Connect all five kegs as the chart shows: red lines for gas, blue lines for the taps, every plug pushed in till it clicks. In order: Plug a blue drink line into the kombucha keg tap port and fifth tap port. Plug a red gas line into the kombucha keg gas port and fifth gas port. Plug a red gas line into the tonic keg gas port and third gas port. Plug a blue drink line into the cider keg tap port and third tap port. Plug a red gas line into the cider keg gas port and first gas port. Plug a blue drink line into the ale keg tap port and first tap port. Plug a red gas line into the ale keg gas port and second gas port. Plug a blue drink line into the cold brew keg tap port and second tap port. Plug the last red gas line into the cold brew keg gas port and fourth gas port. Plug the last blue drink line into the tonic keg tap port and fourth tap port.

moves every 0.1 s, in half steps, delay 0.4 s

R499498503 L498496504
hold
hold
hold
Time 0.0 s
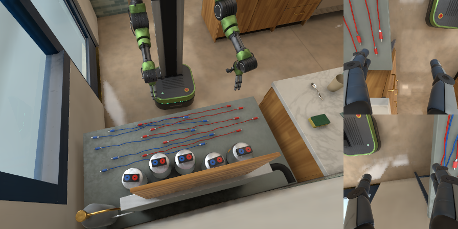C563 R461774442500600500515500401126t500425646i512574647m488574647e448687504 L599763450500600500485500599126t500575645i512426647m488426647e573674507

hold
hold
L499498503
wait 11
R496502505t500501500i500499500m500499500 L498502508t500499500i500501500m500501500
R488518515494498502500t500509500i500491500m500491500 L498524537497498495500t500491500i500509500m500509500
R478536529491498504500t500512500i500488500m500488500 L500550572494496492500t500488500i500512500m500512500
R468552545486496507500t500511499i500489499m500489499 L500572608492494488500t500489500i500511500m500511500
R461558557483496507500t500510499i500490499m500490499 L499578625489494488500t500489500i500511500m500511500
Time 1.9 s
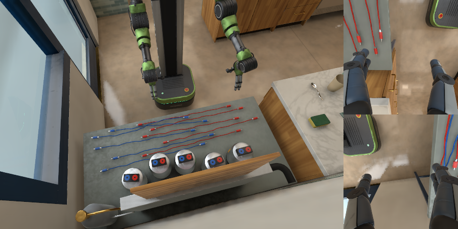C563 R461774442500600500515500401126t500425646i512574647m488574647e448687504 L599763450500600500485500599126t500575645i512426647m488426647e573673507

R456560568482494509500t500511500i500489500m500489500 L497578636488494486500t500489500i500511500m500511500
R454558572482494509500t500512500i500488500m500488500 L496574638490494485500t500489500i500511500m500511500
R452554573485494510500t500512500i500487499m500487499 L495572640491492487500t500489500i500511500m500511500
R453550574487496509500t500512495i500488494m500488494 L494570639491492487500t500489497i500511496m500511496
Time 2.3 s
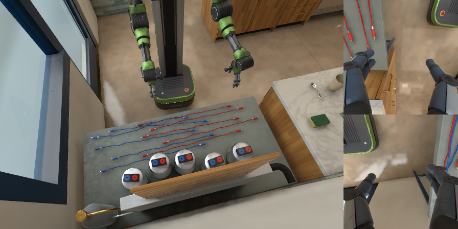C563 R457781447497600494516495401105t500438646i512560647m488560647e446693514 L600772462505600497483504598106t500562646i512439647m488439647e567688525

R457544569489496509500t500512490i500487489m500487489 L493568637491492487500t500489492i500511491m500511491
R462540562489496509500t500513485i500488486m500488486 L491564631491492487500t500488486i500513485m500513485
R470532549491496508500t500512489i500489490m500489490 L492554611492494488500t500488487i500512488m500512488
R477524537493498504500t500511494i500490495m500490495 L494540585494494492500t500489492i500511493m500511493
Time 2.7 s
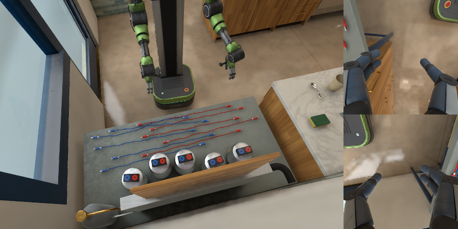C563 R449791459492598484520486403076t500452645i512545646m488545646e443698530 L599786487513599491479511597079t500549646i512453647m488453647e558698549

R487514523t500510497i500491498m500491498 L497524550t500489496i500510497m500510497
R492506510498500501500t500506499i500494499m500494499 L498510523499498496500t500491498i500506499m500506499
Rt500502499i500498499m500498499 L499502506t500494499i500505499m500505499
Rt500506497i500495498m500495498 Lt500496498i500503499m500503499
